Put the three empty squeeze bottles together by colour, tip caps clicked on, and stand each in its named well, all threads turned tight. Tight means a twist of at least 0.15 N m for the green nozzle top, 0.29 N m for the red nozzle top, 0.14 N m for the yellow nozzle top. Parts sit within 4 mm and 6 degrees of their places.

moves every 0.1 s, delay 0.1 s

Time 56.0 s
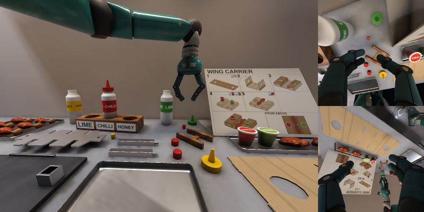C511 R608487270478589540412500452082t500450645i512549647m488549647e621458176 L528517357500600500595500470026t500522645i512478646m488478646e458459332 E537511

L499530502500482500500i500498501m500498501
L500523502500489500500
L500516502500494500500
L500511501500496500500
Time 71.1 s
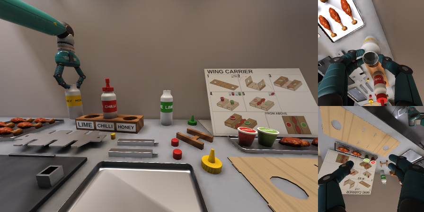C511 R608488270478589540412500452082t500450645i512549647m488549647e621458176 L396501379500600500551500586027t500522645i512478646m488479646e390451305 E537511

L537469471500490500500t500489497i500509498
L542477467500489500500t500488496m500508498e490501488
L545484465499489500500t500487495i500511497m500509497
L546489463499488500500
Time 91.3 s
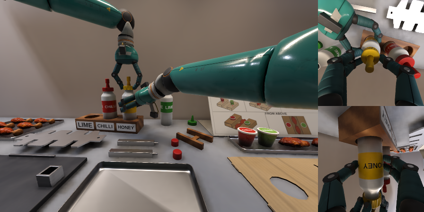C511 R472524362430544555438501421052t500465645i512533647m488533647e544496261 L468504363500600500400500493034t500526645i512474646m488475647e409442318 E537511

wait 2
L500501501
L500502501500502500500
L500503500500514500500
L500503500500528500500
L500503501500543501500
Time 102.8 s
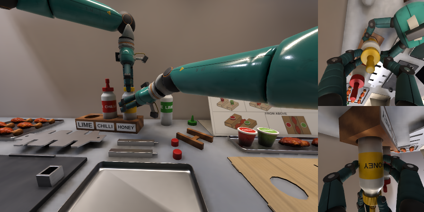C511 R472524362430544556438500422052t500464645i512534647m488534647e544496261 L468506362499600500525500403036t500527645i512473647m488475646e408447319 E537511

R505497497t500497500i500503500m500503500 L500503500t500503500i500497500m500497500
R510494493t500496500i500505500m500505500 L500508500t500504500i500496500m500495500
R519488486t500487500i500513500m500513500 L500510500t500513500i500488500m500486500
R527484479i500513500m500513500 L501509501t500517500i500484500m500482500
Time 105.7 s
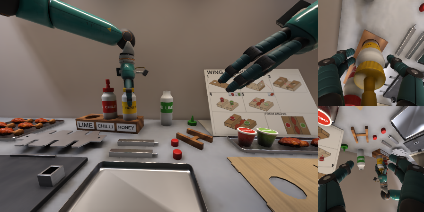C511 R548500309450570552425496434082t500450645i512549647m488549647e614477220 L469519362501600502526501403075t500546645i512454647m488454646e407450320 E537511

R548488470492506493500
R549488470492506493500
R550489469492506493500
R549488470493505493500e505480465
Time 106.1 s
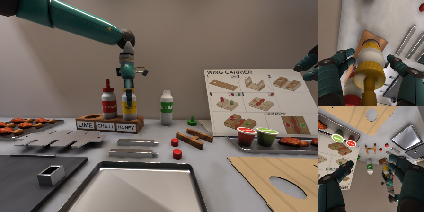C511 R570495295463580547419497441082t500450645i512549647m488549647e620469204 L469519362501600501526501403075t500546645i512454647m488454646e407450320 E537511

R549489470494505494500
R549488470494505494500
R546489471495504495500
R542490475496503496500
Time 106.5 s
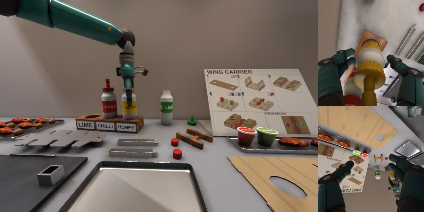C511 R591491281473587542415499448082t500450645i512549647m488549647e622462189 L469519362501600501526501403075t500546645i512454647m488454646e407450320 E537511

R533493480497502498500
R525495486498502498500
R517496491
R511497495
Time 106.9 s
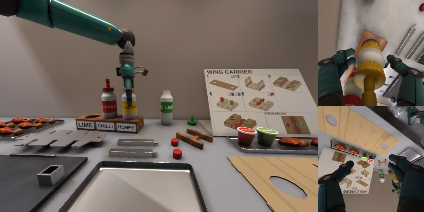C511 R604488272478589540413500451082t500450645i512549647m488549647e621459179 L469519362501600501526501403075t500546645i512454647m488454646e407450320 E537511

R506499499
R503500501
hold
hold
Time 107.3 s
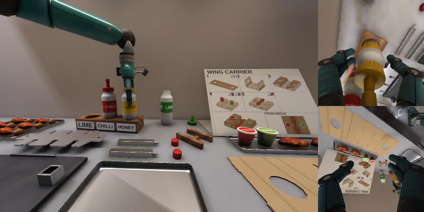C511 R607487270478589540413500451082t500450645i512549647m488549647e621459177 L469519362501600501526501403075t500546645i512454647m488454646e407450320 E537511

hold
hold
R500500503
hold
R500501503
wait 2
R500500502
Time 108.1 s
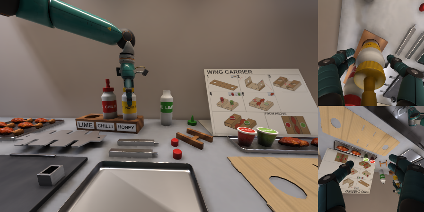C511 R607487271478589540413501451082t500450645i512549647m488549647e621459178 L469519362501600501526501403075t500546645i512454647m488454646e407450320 E537511

L499509500t500494500i500505500m500506500
L499502501
L499487501i500505500
L499466501t500495500i500505500m500505500
L501453500t500499500i500501500m500501500e501487496
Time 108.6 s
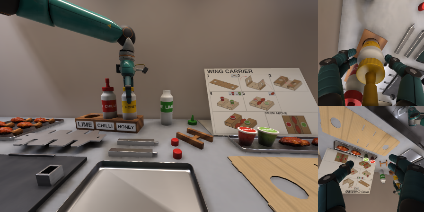C511 R607487271478589540413500451082t500450645i512549647m488549647e621459177 L468514362500600501526501403065t500541645i512459647m488460646e407449320 E537511

L502453500t500495500i500504500m500504500e504486497
L510465504499498500500t500498500m500502500
L522482510499494501500t500495500i500504500m500504500
L537494516499491501500t500501500i500501500m500501500
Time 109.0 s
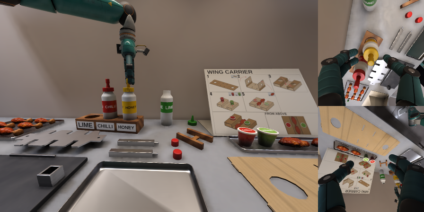C511 R607487271478589540413501451082t500450645i512549647m488549647e621459177 L471497363500600500528500404057t500537645i512463647m488463646e410445319 E537511

L549501518499489500500t500501500
L554505517500488500500
L551507516500489501500
L543507513500491500500
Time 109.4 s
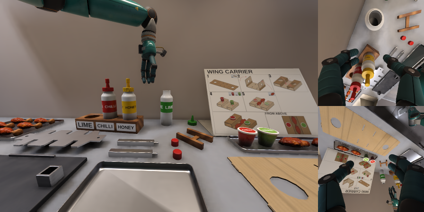C511 R607487271478589540413501451082t500450645i512549647m488549647e621459177 L492497371499600499543500410057t500537645i512463647m488464646e429444327 E537511

L533506510500494500500
L523505507500497500500e526501501
L515503504
L509501503501499500500
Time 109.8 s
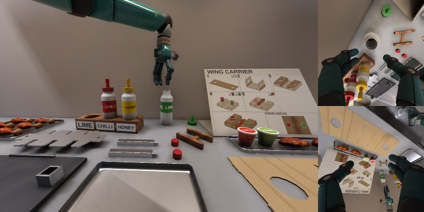C511 R607487271478589540413501451082t500450645i512549647m488549647e621459177 L505500375499600498550499414057t500537645i512463647m488464646e446445329 E537511

L505502502
hold
hold
hold
hold
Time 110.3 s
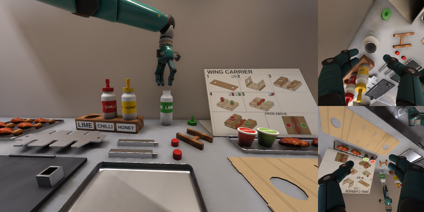C511 R607487271478589540413501451082t500450645i512549647m488549647e621459177 L507500375499600499551500414057t500537645i512463647m488464646e449445329 E537511

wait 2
L504508503500500499500t500495500i500505500m500505500
L508516505
L507522504500500499500i500505500
L503522501t500495500i500505500m500505500
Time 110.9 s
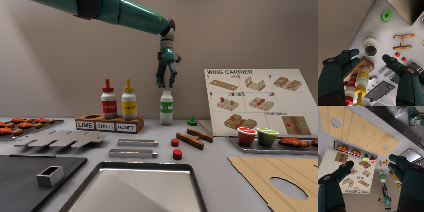C511 R607487271478589540413501451082t500450645i512549647m488549647e621459177 L508503377500600499551500414051t500534645i512466647m488467646e451447330 E537511

L500516500t500495500i500505500m500505500
L500509500i500505500
Lt500496500i500505500m500505500
Lt500496500i500505500m500504500
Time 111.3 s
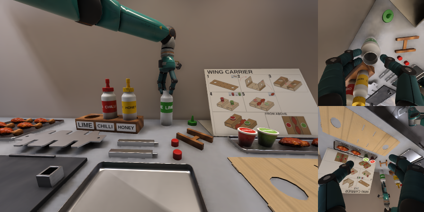C511 R607487271478589540413501451082t500450645i512549647m488549647e621459177 L509510377500600499551499414041t500529645i512472647m488472646e451450331 E537511

Lt500496500i500505500m500504500
Lt500496500i500505500m500504500
Lt500496500i500505500m500504500
Lt500496500i500505500m500504500
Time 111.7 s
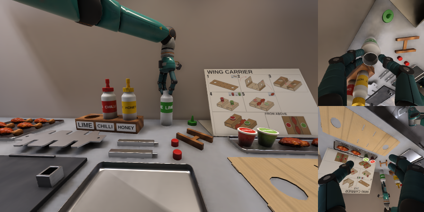C511 R607487271478589540413500451082t500450645i512549647m488549647e621459177 L509510377500600499551499414031t500525645i512477647m488476646e450450331 E537511

Lt500499500i500501500m500501500
Lt500495498i500504498m500503499
Lt500490496i500508497m500507498
Lt500487495i500510496m500509497
L499499500t500488496m500509497
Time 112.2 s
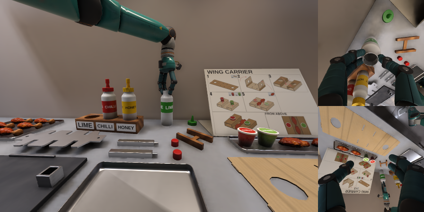C511 R607487271478589540413500451082t500450645i512549647m488549647e621459177 L509510377500600499551499414027t500523645i512479646m488478646e450450331 E537511

L499492499i500510497m500510497
L497484495
L489479482500498500500
L479477468500497500500
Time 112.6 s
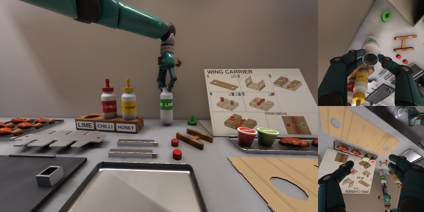C511 R607487271478589540413500451082t500450645i512549647m488549647e621459177 L508506375500600500551499414027t500523645i512480646m488478646e449449330 E537511

Re500499500 L469476459500497500500e452481489
L463478454500496501500e448484485
L458480453500496501500e447490483
L454481456499496500500e446496480
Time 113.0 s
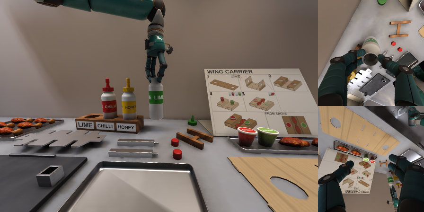C511 R607487271478589540413500451082t500450645i512549647m488549647e621458177 L495496357500600501556500417027t500523645i512480646m488478646e430441326 E537511

L449483462499496500500e446501477
L444488469499496501500
L439488478499496501500
L436492487499496501500
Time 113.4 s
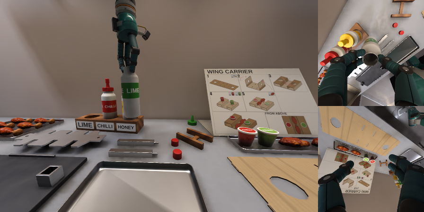C511 R607487271478589540413500451082t500450645i512549647m488549647e621458177 L472489342501600501561500420027t500523645i512480646m488478646e406442316 E537511

L436495499499496500500
L436498510499496500500
L438501522499497501500
L443504531500498501500
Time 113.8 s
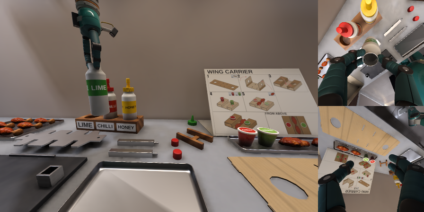C511 R607487271478589540413500451082t500450645i512549647m488549647e621458177 L445487342501600500565500424027t500523645i512480646m488478646e388450303 E537511

L449506535500498501500
L454508536500498501500e497505498
L465509530
L474508524
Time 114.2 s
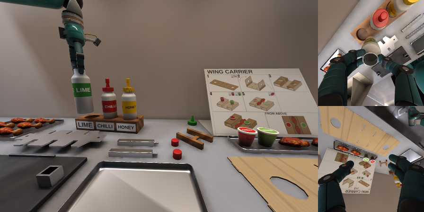C511 R607487271478589540413500451082t500450645i512549647m488549647e621458177 L423490356500600499567499426027t500523645i512480646m488478646e383453298 E537511

L483506516
L490503510
L495501506
L498501503
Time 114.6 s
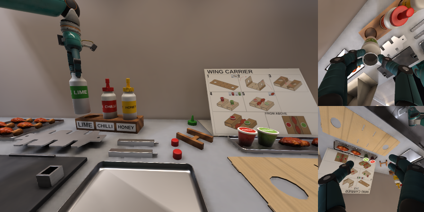C511 R607487271478589540413500451082t500450645i512549647m488549647e621458177 L417492362500600500567500426027t500523645i512480646m488478646e383453299 E537511

hold
hold
hold
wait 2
L506501505
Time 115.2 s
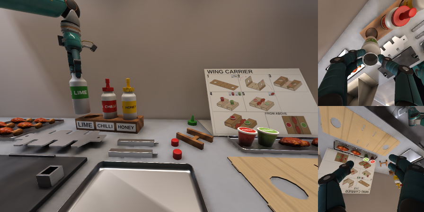C511 R607487271478589540413500451082t500450645i512549647m488549647e621458177 L416492363500600500567500426027t500523645i512480646m488478646e384453299 E537511

L512503509
L516507512500499501500
L517512512
L511519508
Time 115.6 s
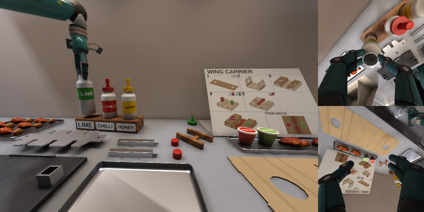C511 R607487271478589540413500451082t500450645i512549647m488549647e621458177 L421494367499600500568501426027t500523645i512480646m488478646e387451302 E537511

L503523503
L500524500
L500521500
L500514500
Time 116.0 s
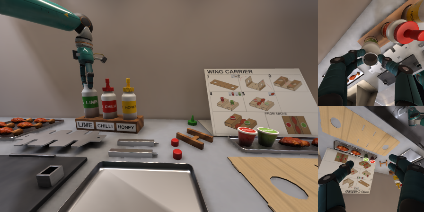C511 R607487271478589540413500451082t500450645i512549647m488549647e621458177 L423504368499600500568501427027t500523645i512480646m488478646e388451304 E537511

L500508500
hold
hold
hold
Lt500491498i500507498m500507498
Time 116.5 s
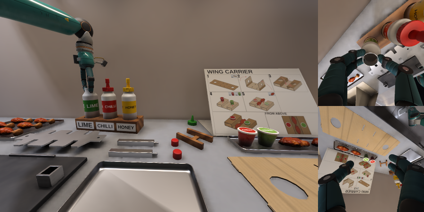C511 R607487271478589540413500451082t500450645i512549647m488549647e621458177 L423507368499600500568501427027t500523645i512479646m488478646e387451303 E537511

L500500500t500497499i500502499m500503499
Lt500501500i500499500m500499500
L500499500t500502500i500498500m500498500
L500493500t500503500i500497500m500497500
L501485499500499500500t500504500i500496500m500496500
L507479493500491500500t500512500i500487500m500488500
L514477486500482500500t500515500i500484500m500485500
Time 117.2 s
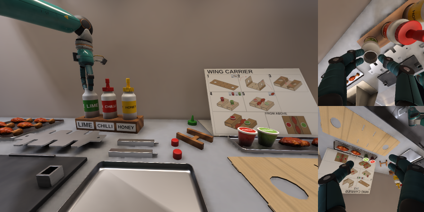C511 R607487271478589540413500451082t500450645i512549647m488549647e621458177 L423504368499600500568501427034t500526645i512476646m488475646e388451303 E537511

L523481478501476499500
L531486473501472499500
L536492473500470499500
L538496476499469499500
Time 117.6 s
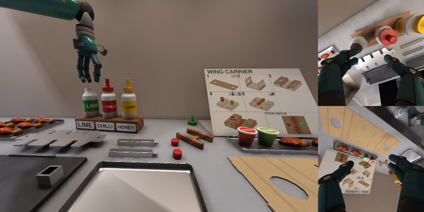C511 R607487271478589540413500451082t500450645i512549647m488549647e621458177 L433496360500600501588501453062t500540645i512461646m488461646e387451302 E537511

L540500479499468498500
L540502483500467498500
L540505487500466498500
L541507490499466498500
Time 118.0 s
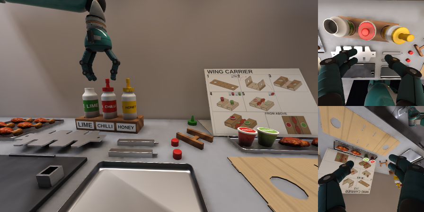C511 R607487271478589540413500451082t500450645i512549647m488549647e621458177 L450495351501600502600499498064t500541645i512460646m488460646e391449306 E537511

L541509494499466497500e522490515
L540510497500466498500
L539511501500466498500
L539515504499466498500
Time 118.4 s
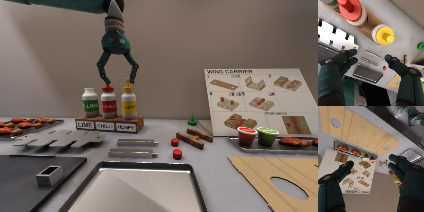C511 R607487271478589540413501451082t500450645i512549647m488549647e621458177 L468498348503600502588496546064t500541645i512460646m488460646e400445313 E537511

L538515508499466497500
L538516511499467497500
L538518513499467497500
L538519514499468497500
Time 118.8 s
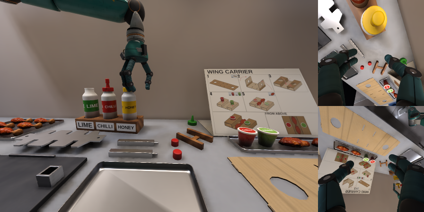C511 R607487271478589540413500451082t500450645i512549647m488549647e621458177 L484505351504600503555495583064t500541645i512460646m488460646e413443321 E537511

L539520516499469498500e538501514
L539521518499471498500e540501512
L540521519499472497500e543503511
L541522519499473497500e544509510
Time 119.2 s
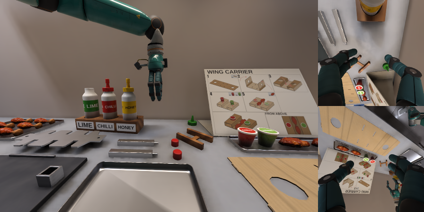C511 R607487271478589540413501451082t500450645i512549647m488549647e621458177 L501514358506600503512496599064t500541645i512460646m488460646e430444327 E537511

L543522520499475498500
L544523521499477498500
L542523520499480498500
L539521519499484498500
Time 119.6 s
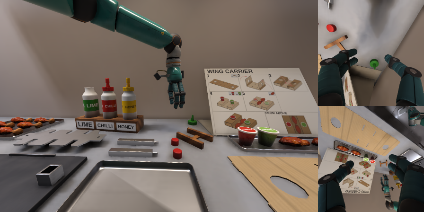C511 R607487271478589540413501451082t500450645i512549647m488549647e621458177 L519523367507600504474498597064t500541645i512460646m488460646e451449331 E537511

L532517516500488499500
L524513513500492499500
L517508508500495499500
L510506505
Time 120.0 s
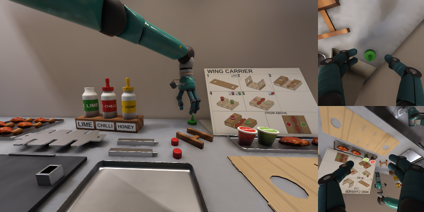C511 R607487271478589540413501451082t500450645i512549647m488549647e621458177 L533531374508600504456500590064t500541645i512460646m488460646e468458330 E537511

L506503503501499499500
L503502502
hold
hold
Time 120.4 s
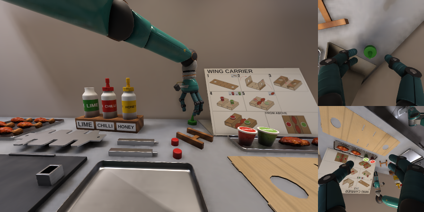C511 R607487271478589540413500451082t500450645i512549647m488549647e621458177 L536533376509600504454500589064t500541645i512460646m488460646e472460330 E537511

hold
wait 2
L504504502t500495500i500505500m500505500
L508510503
L509521503t500495500i500505500
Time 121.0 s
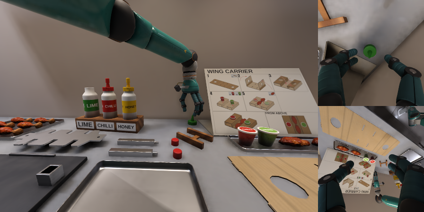C511 R607487271478589540413501451082t500450645i512549647m488549647e621458177 L538534376509599505454500589060t500539645i512462646m488462646e473461329 E537511

L508526503500499500500t500495500i500505500m500505500
L505525502t500495500i500505500m500505500
L502517501i500505500m500505500
L500510501t500496500i500505500m500505500
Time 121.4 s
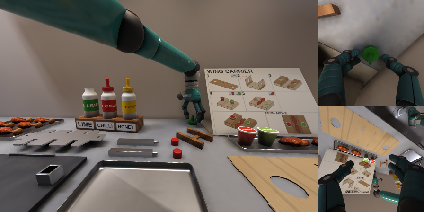C511 R607487271478589540413500451082t500450645i512549647m488549647e621458177 L540544377509600504453500588048t500533645i512468646m488468646e479469328 E537511

L500505500t500496500i500505500m500505500
Lt500496500i500505500m500505500
Lt500496500i500505500m500505500
L500500501t500496500i500505500m500504500
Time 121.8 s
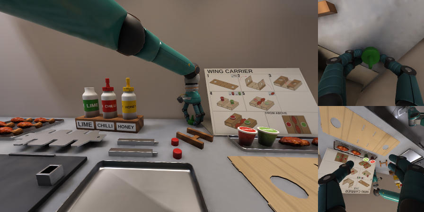C511 R607487271478589540413500451082t500450645i512549647m488549647e621458177 L540546377509600505453500588039t500529645i512473646m488473646e480470328 E537511

Lt500501500i500499500m500501500
Lt500494499i500504499m500504499
Lt500488497i500508498m500508498
Lt500483495i500513497m500512497
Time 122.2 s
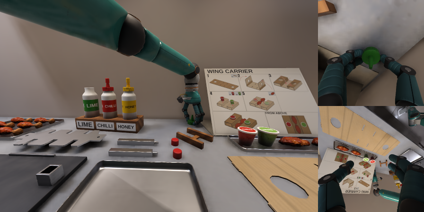C511 R607487271478589540413500451082t500450645i512549647m488549647e621458177 L540546378509600505453500588037t500528645i512474646m488475646e480471328 E537511

hold
L500499500t500484495i500514496m500513496
L499492499
L497483499500499500500
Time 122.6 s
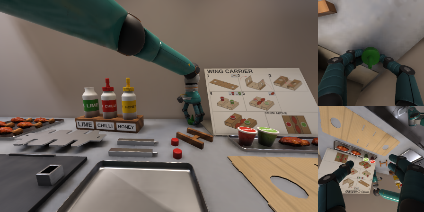C511 R607487271478589540413500451082t500450645i512549647m488549647e621458177 L540545377509600505453500588034t500527645i512475646m488475646e480470328 E537511

L489477500500492501500m500512497
L482474499499483501500
L479467497499476501500
L481459493499473501500
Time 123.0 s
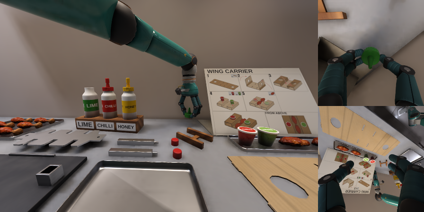C511 R607487271478589540413500451082t500450645i512549647m488549647e621458177 L535535377507600505439500579034t500527645i512475646m488476646e474463329 E537511

L483453491500472500500e479462497
L484450491500472500500
L483448492500473500500
L482449492499475501500
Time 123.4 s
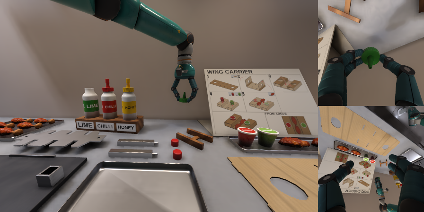C511 R607487271478589540413500451082t500450645i512549647m488549647e621458177 L528515374504600508412500548034t500527645i512475646m488476646e464448328 E537511

L482449492500478500500
L483451492500481500500
L485459494500486500500
L489468495500491500500
